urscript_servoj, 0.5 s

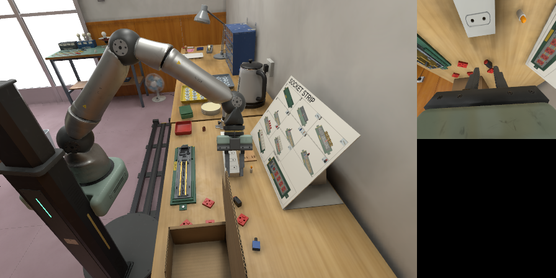R joints 68 37 -21 91 -25 57 -76, -5 -570 77, -54 -5 -84, 10 -99 -1, 32. Torso joints 367. Base. Camera -508 -584 575, 80 15 -58, 14 -99 -6
servoj([1.1846, 0.6424, -0.3601, 1.5826, -0.4342, 0.9965, -1.3332])
rq_move(181)
set_torso([0.367])
set_base([0.000, 0.000, 0.0000])

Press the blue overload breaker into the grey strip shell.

servoj([1.2596, 0.8187, -0.4930, 1.4229, -0.5803, 0.9731, -1.3199])
set_base([0.000, 0.000, -0.0003])
